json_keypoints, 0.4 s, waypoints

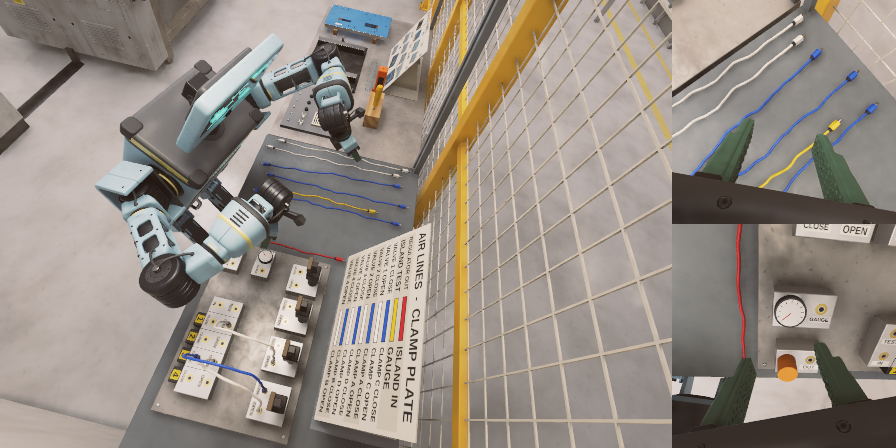R 402 -162 176, -17 -11 -98, 50 -86 2, 57. L 518 247 231, 31 38 -87, 77 -64 0, 57. Base. Camera 713 -547 1062, -13 51 -85, 90 42 11
{"right": {"points": [422.4, -148.3, 293.6, 383.0, -129.0, 175.5, 421.7, -195.3, 176.7]}, "left": {"points": [480.3, 201.6, 335.1, 547.4, 222.5, 230.5, 488.5, 271.4, 230.6]}, "base": [0.0, 0.0, 0.000]}

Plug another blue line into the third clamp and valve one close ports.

{"right": {"points": [360.9, -15.3, 244.9, 295.1, 1.9, 138.8, 319.0, -71.1, 139.9]}, "left": {"points": [538.1, 189.4, 264.6, 627.7, 193.4, 176.2, 592.1, 261.3, 176.4]}, "base": [-0.1, -0.2, 0.000]}
